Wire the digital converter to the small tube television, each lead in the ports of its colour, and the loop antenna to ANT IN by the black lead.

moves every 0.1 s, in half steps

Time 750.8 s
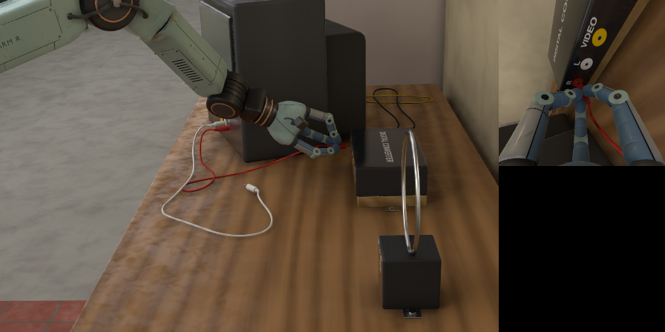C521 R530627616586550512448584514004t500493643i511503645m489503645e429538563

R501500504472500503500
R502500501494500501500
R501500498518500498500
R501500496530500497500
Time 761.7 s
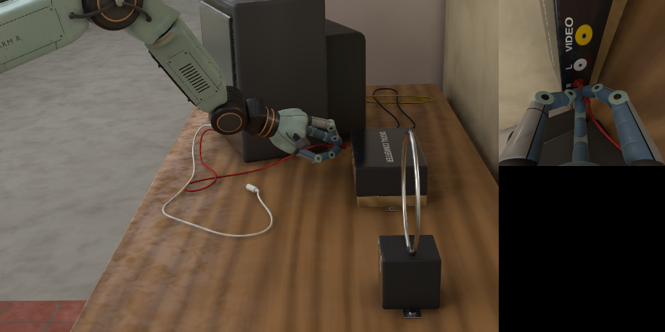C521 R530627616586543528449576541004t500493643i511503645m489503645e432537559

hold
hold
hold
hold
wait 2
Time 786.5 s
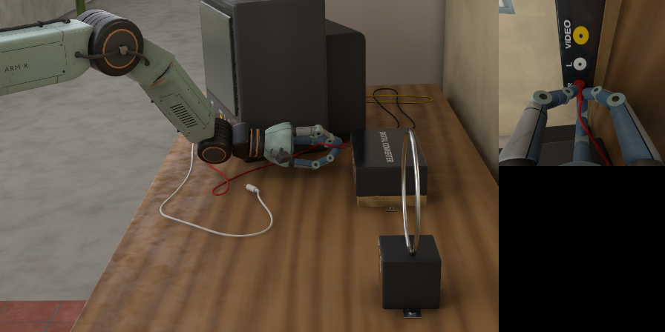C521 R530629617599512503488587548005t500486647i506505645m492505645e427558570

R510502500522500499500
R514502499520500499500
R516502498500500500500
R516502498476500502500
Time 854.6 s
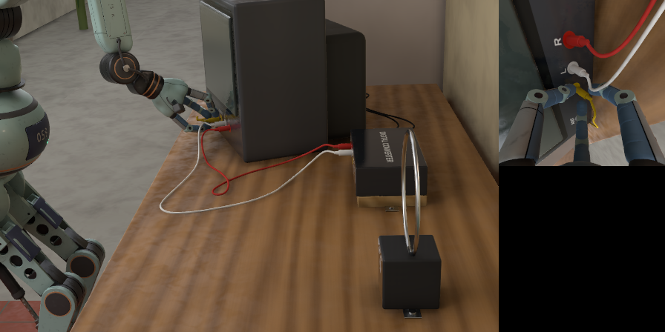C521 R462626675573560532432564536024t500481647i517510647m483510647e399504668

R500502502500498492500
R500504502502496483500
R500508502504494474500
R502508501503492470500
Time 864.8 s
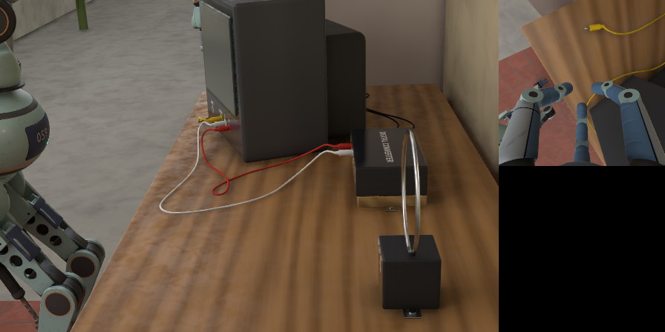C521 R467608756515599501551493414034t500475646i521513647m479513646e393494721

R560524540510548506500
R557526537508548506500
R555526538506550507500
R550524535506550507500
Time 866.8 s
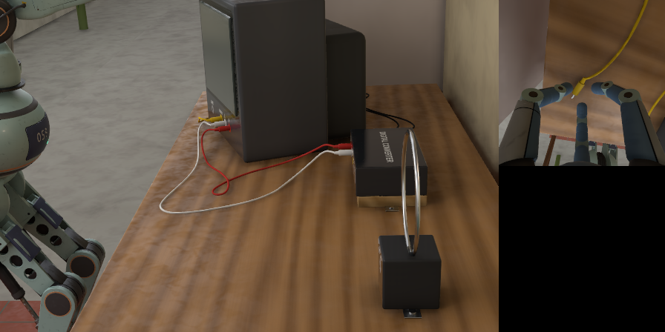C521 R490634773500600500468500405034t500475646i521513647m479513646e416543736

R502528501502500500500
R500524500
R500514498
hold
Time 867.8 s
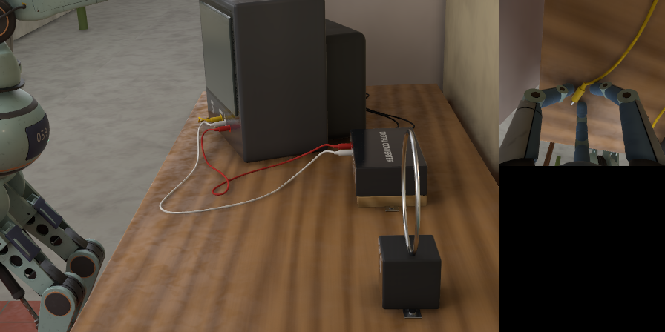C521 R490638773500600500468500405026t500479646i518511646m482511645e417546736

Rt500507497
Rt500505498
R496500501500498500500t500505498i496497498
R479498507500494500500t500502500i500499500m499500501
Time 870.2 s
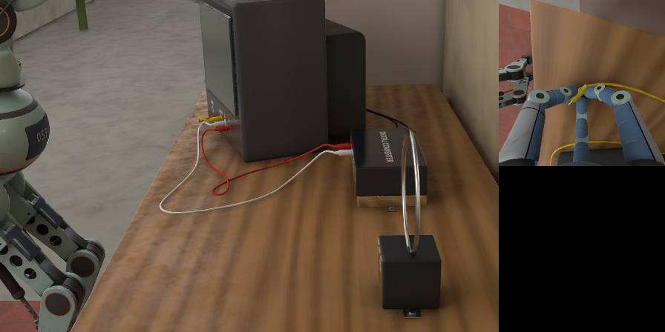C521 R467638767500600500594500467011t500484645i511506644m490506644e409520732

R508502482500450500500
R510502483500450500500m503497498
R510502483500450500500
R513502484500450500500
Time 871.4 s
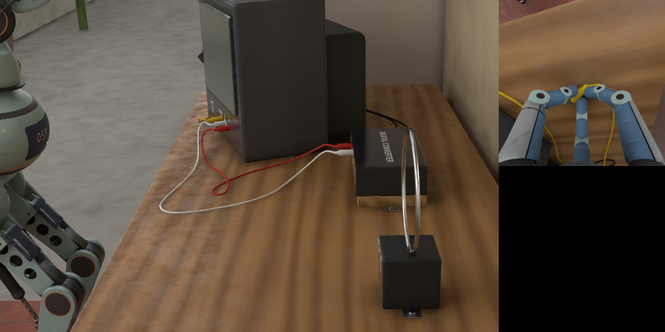C521 R476638759500600500571500571010t500485645i511506644m490506644e412524729

R519502501500448500500t500507497i496493497m502497499
R523502502500448500500t500508496
R527502501500452500500m502497499
R540502494500460500500
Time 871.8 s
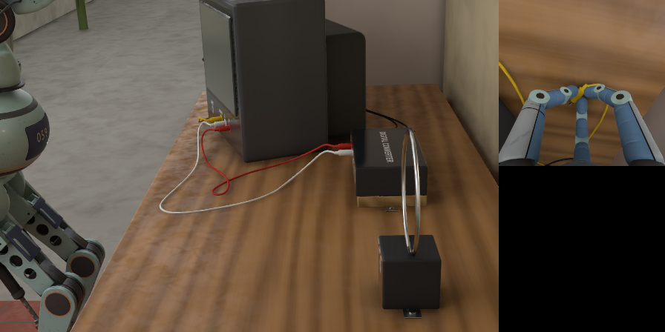C521 R481638759500600499539501592010t500485645i511506644m490506644e414528729

R553502489502470500500
R557500488502478500500
R547500488500484498500
R525502494500492498500
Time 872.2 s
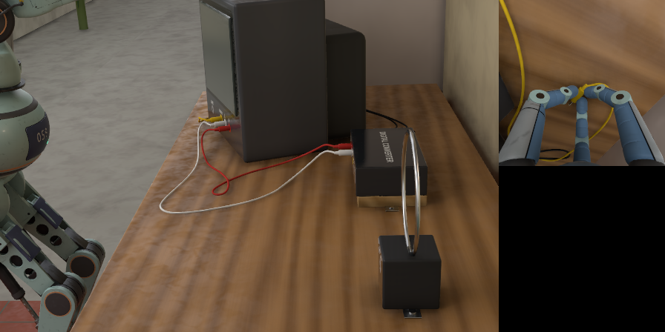C521 R491638757500600500522500598010t500485645i511506644m490506644e418538728

R510502498t500506497i497495497m501497499
Rt500502499i499498499m500499500
Rt500499500i501501500m499501500
Rt500497500i503502500m497502500
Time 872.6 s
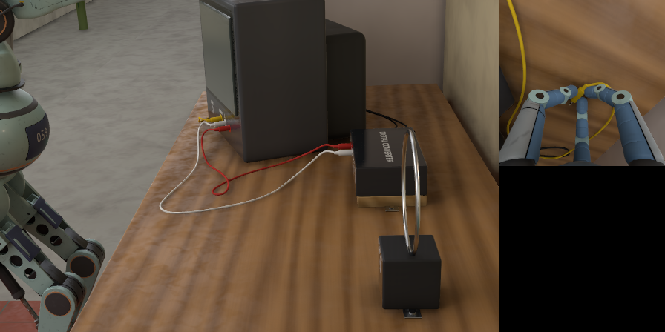C521 R492638756500600500521500598011t500484645i511507644m490506644e418539727

Rt500497500
Rm497501500
R500498500t500498500
R500488500
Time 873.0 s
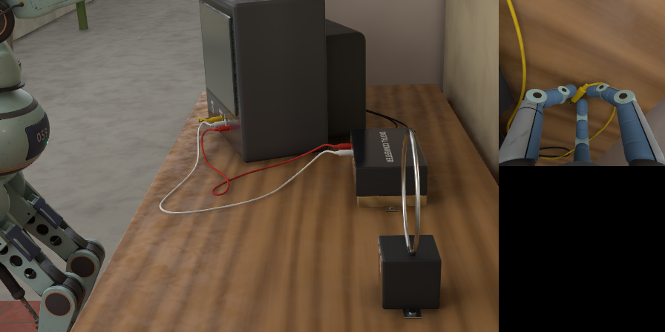C521 R492638756500600500521500598017t500481645i514508644m487508644e418539727

R500476500i502501501m498501501
R500458500t500499501i503502502m496502502
R500446500t500498501i504502502m496502502
R500462500t500498501m496502502
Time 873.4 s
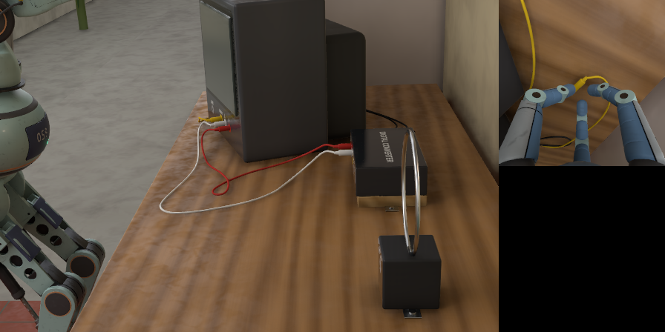C521 R492630756500600500521500598023t500480646i516510646m484509645e417534727

R500486500i502501501
hold
hold
R499500502495490495500i501500500
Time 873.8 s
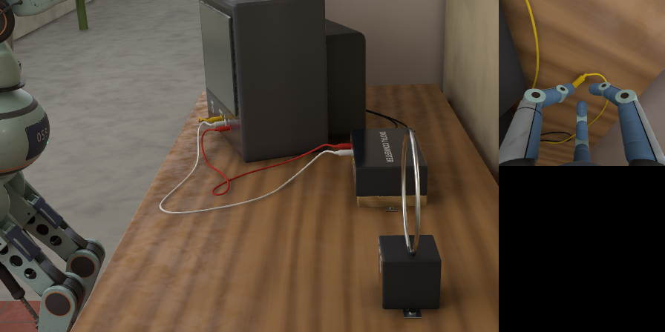C521 R492628756500600500521500598026t500479646i518511647m482511646e417533727

R497500503491480488500
R493498506488474485500
R491496504485470483500
R492496502485468483500
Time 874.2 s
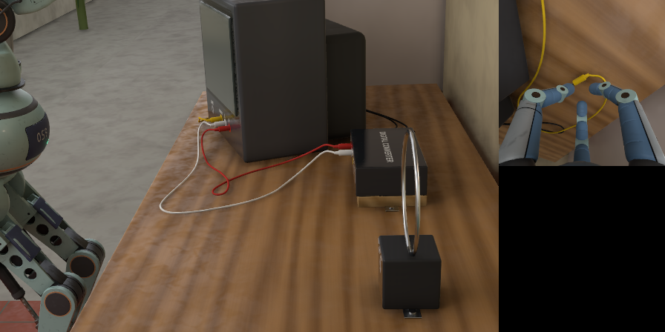C521 R492628757511599492504507600027t500478646i519511647m482511646e413527729

R491496504483468484500
R489496505484470486500
R489494505484468486500
R488496503482468486500
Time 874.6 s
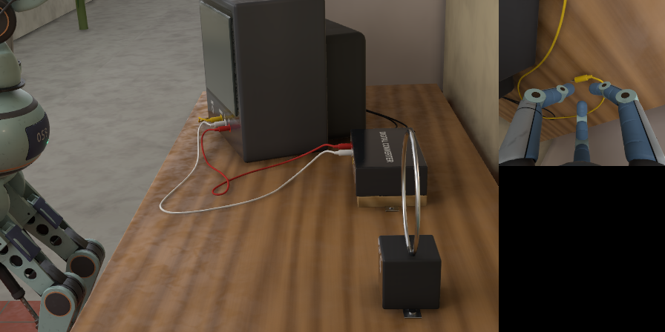C521 R490627757525596486481520596027t500478646i519511647m482511646e409520731

R487496505481470488500
R485496508481470488500
R485498508481468488500
R483500506479470489500
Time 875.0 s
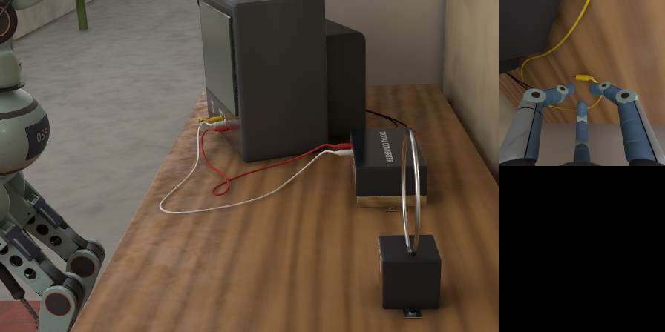C521 R487626759538590480462535586027t500478646i519511647m482511646e406516734

R483502506477470489500
R484504508477472489500
R483506506475472490500
R483508506475474490500
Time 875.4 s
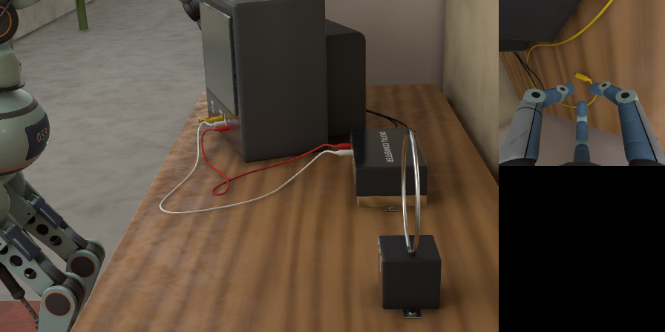C521 R484626760550583474449552568027t500478646i519511647m482511646e403514738

R483508504472476488500
R483508506472478487500
R483510506471480485500
R483512506471480485500
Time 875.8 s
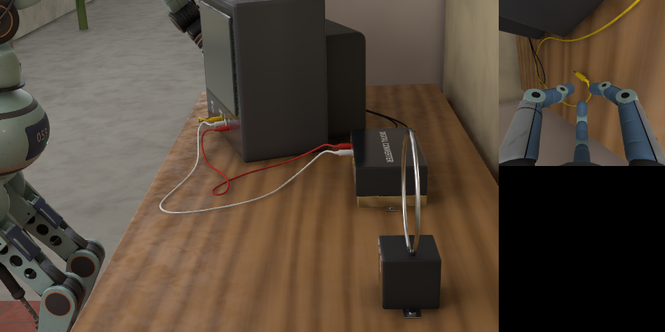C521 R481628761562571468445569546027t500478646i519511647m482511646e401516743

R481512507471482483500
R484508508475486484500
R485506506482490486500
R490502502490494492500
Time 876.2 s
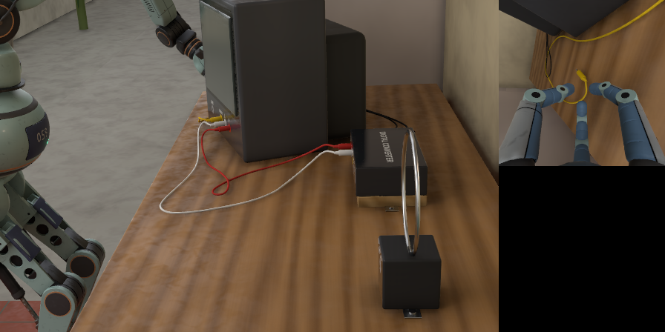C521 R477629762574557464449582527027t500478646i519511647m482511646e400521749

hold
hold
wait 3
R500502498
hold
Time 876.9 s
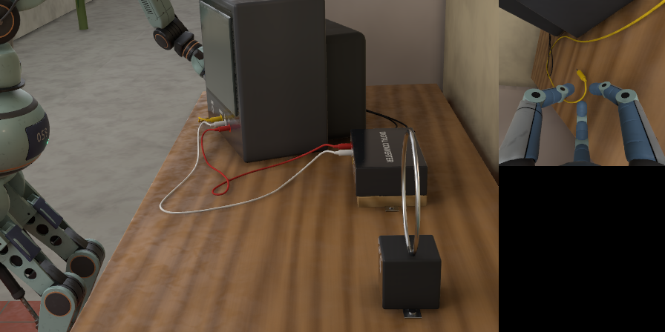C521 R477629762575556464450583525027t500478646i519511647m482511646e400521749

hold
hold
R522502488500502500500
R545506476
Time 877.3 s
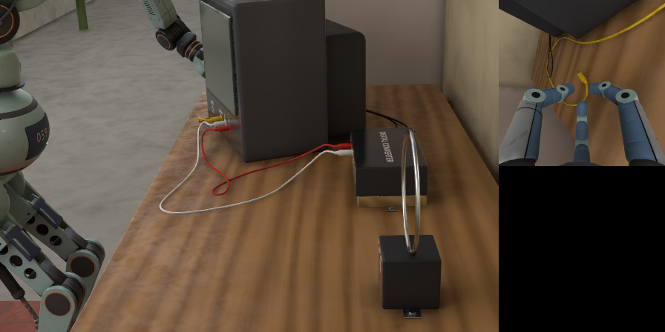C521 R480630760574556463450583525027t500478646i519511647m482511646e401522748

R556510467500502500500
R554512470500502500500
R536516480
R520520489
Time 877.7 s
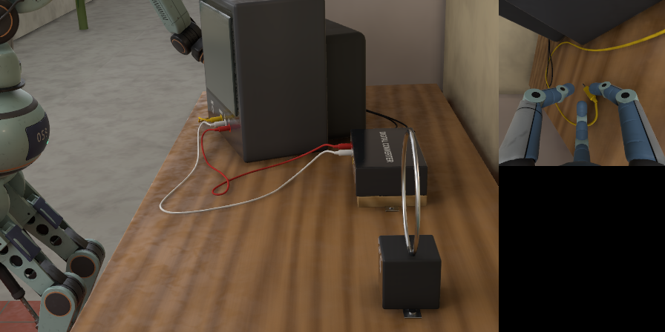C521 R489633755574556462450583526027t500478646i519511647m482511646e406526745

R507522496
R502520500
R500512500
hold
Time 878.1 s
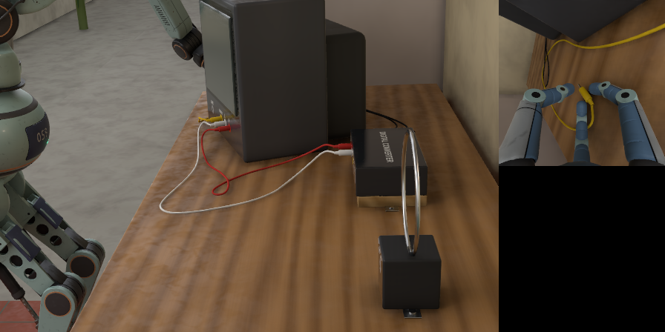C521 R490636755574556462450583526027t500478646i519510646m482510646e407530745

Ri500501500m499501500
hold
R500502500
R500504500
R502508500t500505501i495499501m504499501
Rt500511501i490496501m510496501
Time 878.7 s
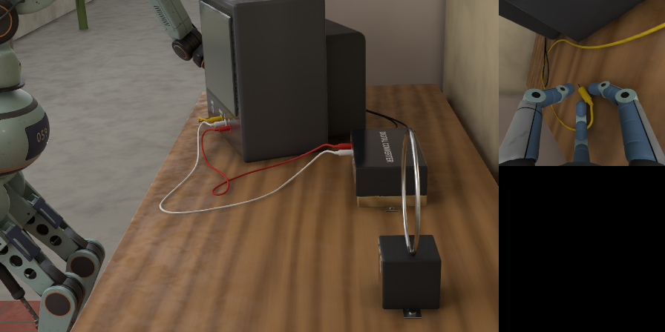C521 R490637755574556462450583526025t500479647i518508646m482509646e407530745

Rt500501500i498501500m502501500
Rt500506497i492498497m508498497
Rt500509495i488495494m512495494
Rt500512496i487494495m513494495
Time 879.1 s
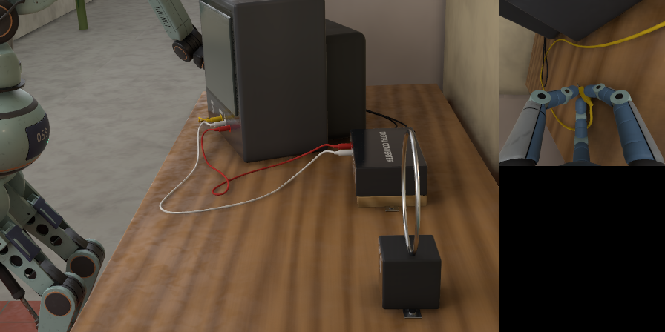C521 R490638755574556462450583526009t500488645i511505645m488505645e407531745

Rt500507498
Ri489497495m511497495
R500498500
R500494500
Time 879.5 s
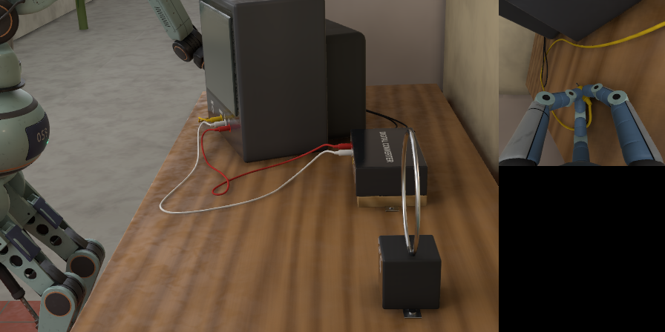C521 R490637755574556462450583526004t500493644i511503646m489503646e407531745

R500490500
R500482500
R500478500
R498472500
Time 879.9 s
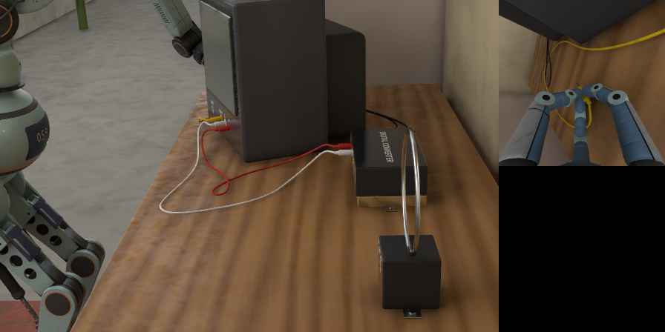C521 R490634755574556462450583526004t500493644i511503646m489503646e407528744

R500468500
R500470500
R500472500
R500482500
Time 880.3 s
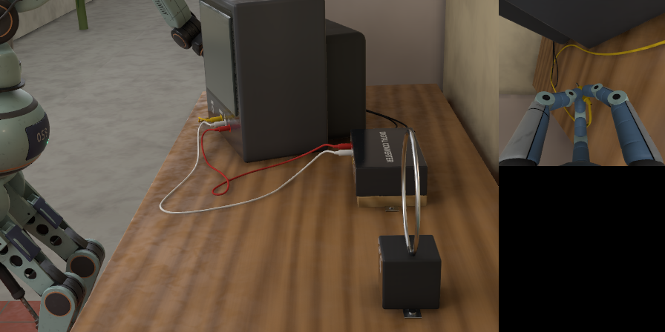C521 R490627755574556462450583526004t500493644i511503646m489503646e405523743

hold
hold
hold
R485484500503500503500
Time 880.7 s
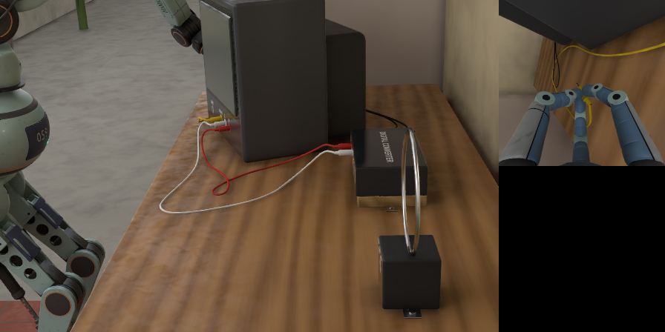C521 R490626755574556462450583526004t500493644i511503646m489503646e405522743

R468466498506498509500
R448452489514498513500
R432452476519502518500
R423452464521506517500
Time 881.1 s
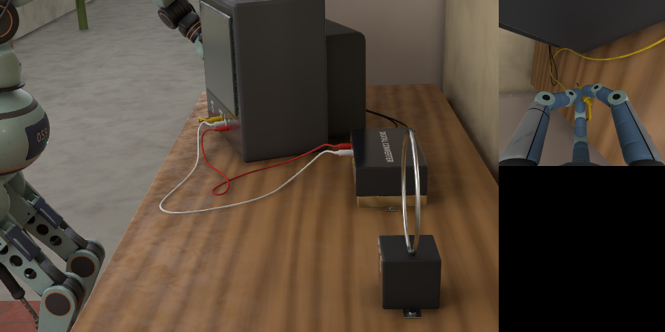C521 R478617752567567469442574534004t500493644i511503646m489503646e398507737

R420456454520508515500
R423460448520512513500
R425464443518516514500
R426466438518518512500
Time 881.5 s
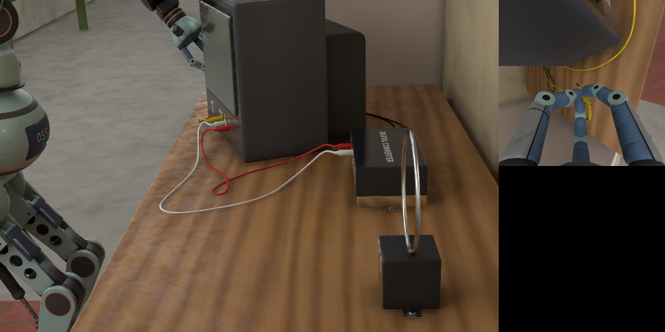C521 R461609740558577474440563550004t500493644i511503646m489503646e387491726

R428470438517520508500
R432472437516522506500
R438476442514524507500
R451482453512520505500
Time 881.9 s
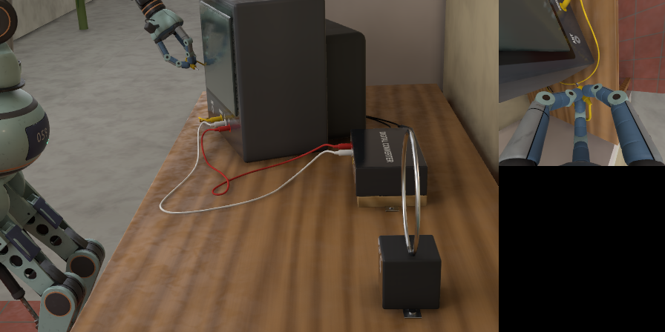C521 R447603727551582475446553565004t500493644i511503646m489503646e376481715

R467490467507514502500
R483496482
hold
hold
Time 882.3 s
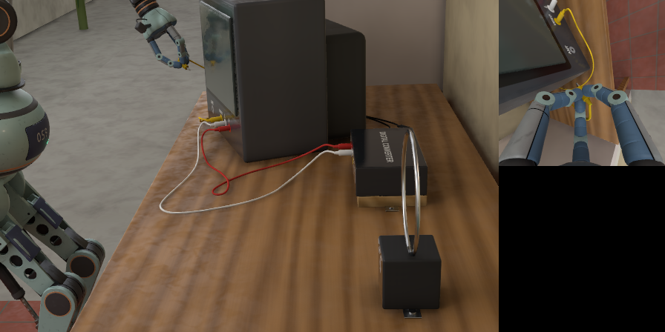C521 R444602724549583474449552569004t500493644i511503646m489503646e372478712

R500500500
hold
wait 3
B500498500
B500495500
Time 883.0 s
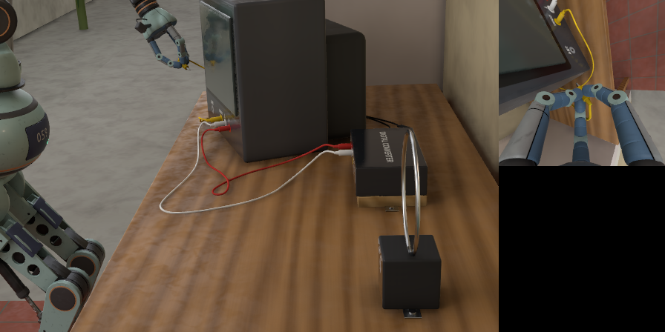C521 R443602724549583474449552569004t500493644i511503646m489503646e372478712

B501493500
B501492500
B501490500
B501487500
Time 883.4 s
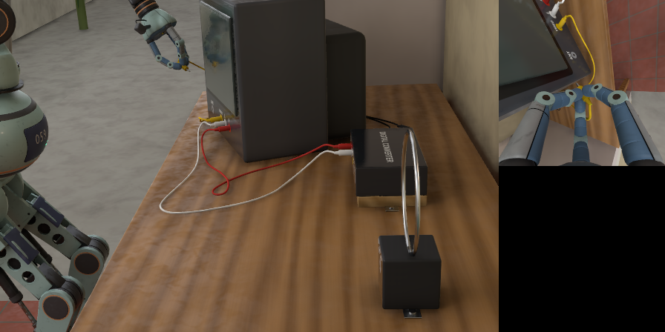C521 R444602720549583474449552569004t500493644i511503646m489503646e372478708

B502485501
B502483501
B502481501
B502480500
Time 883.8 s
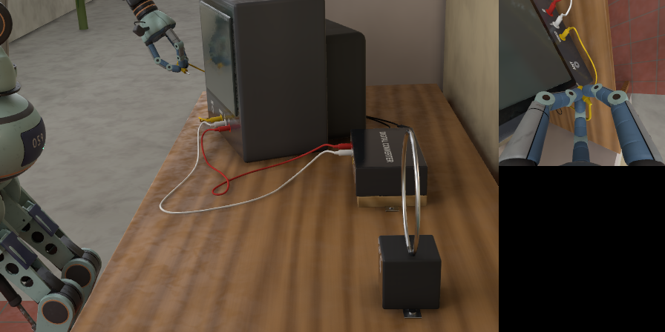C521 R444602712549583474449552568004t500493644i511503646m489503646e372478701

B502478500
B502476500
B503475501
B503473501
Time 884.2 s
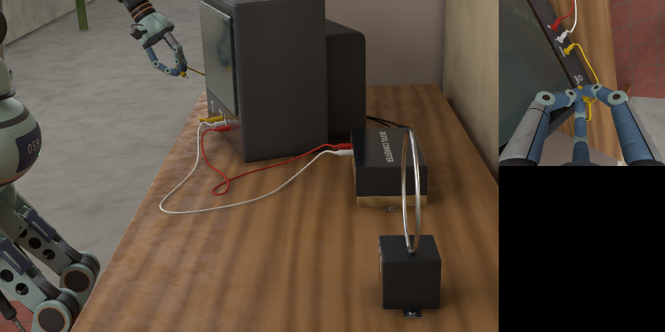C521 R444602702549583474449552568004t500493644i511503646m489503646e372478691

B503471501
B503470500
B503469500
B504467501
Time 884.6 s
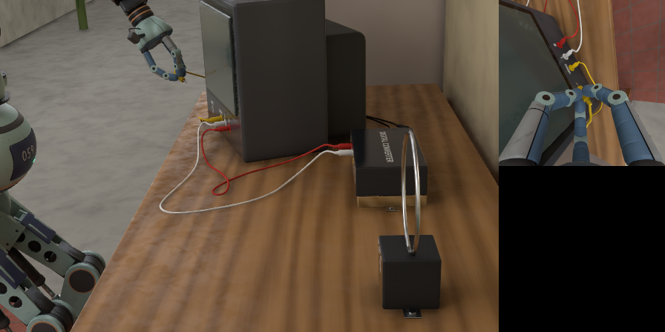C521 R444602689549583474449552568004t500493644i511503646m489503646e373478678

B504465501
B504464501
B503464501
B504463501
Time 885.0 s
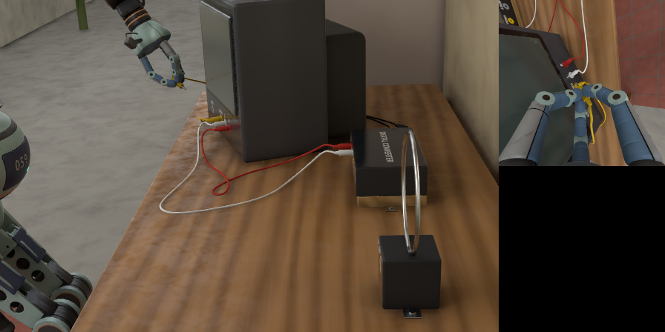C521 R444602673550583474448552568004t500493644i511503646m489503646e373478663

B504463501
B504461501
B504460501
B504460500
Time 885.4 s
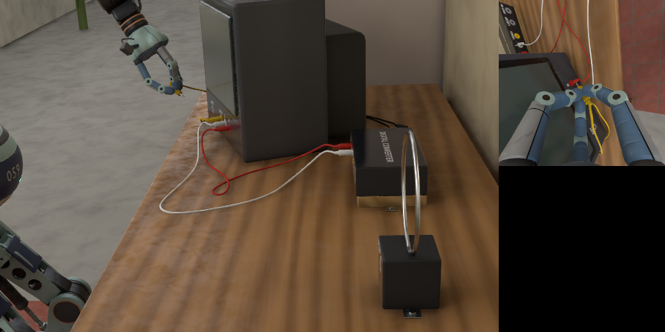C521 R445602657550583474448552568004t500493644i511503646m489503646e373478646

B504460500
B504459501
B504459501
B504459501
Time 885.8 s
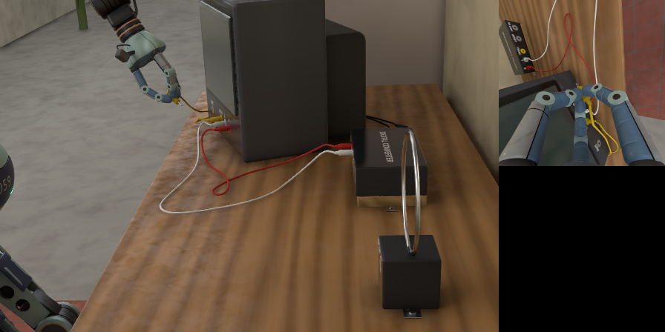C521 R445602639550583475448552568004t500493644i511503646m489503646e374478628

B505459501
B505459501
B504460501
B504460501
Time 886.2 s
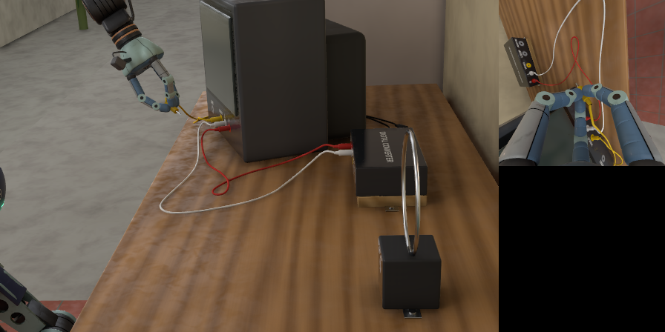C521 R446602622550583475448552568004t500493644i511503646m489503646e374478611

B504460501
B504461501
B504462501
B504462501
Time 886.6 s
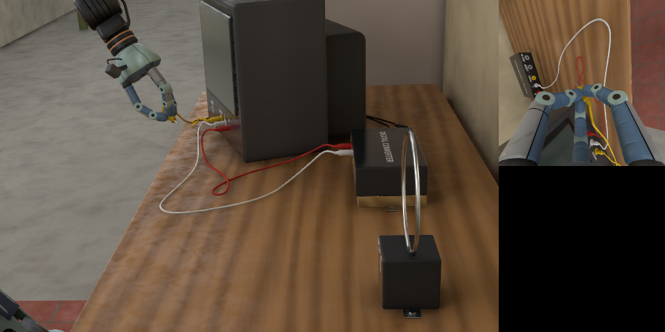C521 R446602607550583475448552568004t500493644i511503646m489503646e375478594

B504463501
B504465501
B503465500
B503466500
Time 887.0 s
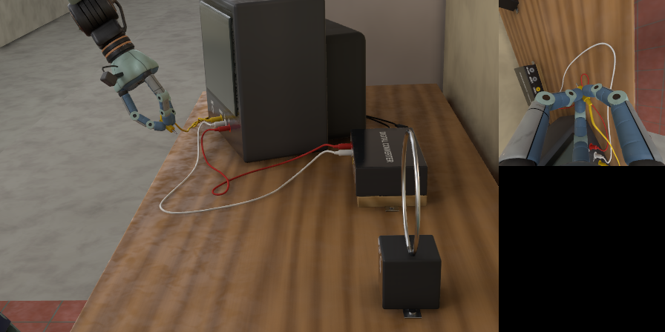C521 R447602590550583475448552567004t500493644i511503646m489503646e375478578

B503468501
B504470501
B503471501
B503473501
